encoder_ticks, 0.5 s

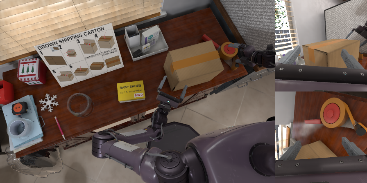R joints 27 92 -56 113 -21 -10 -17, 498 -381 156, 63 16 -76, -64 -43 -63, 110. L joints 42 47 -118 110 68 6 -148, 412 25 203, 74 -65 18, -63 -76 -16, 110. Torso joints 763. Base. Camera 189 297 1065, 26 -8 -96, -28 -96 0
2353,3097,1414,3338,1811,1930,1854,110,2526,2577,708,3301,2824,2115,365,110,763,0,0,2048

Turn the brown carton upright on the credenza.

2313,3170,1375,3388,1930,1960,1623,110,2504,2573,729,3285,2815,2125,367,110,764,0,0,2048
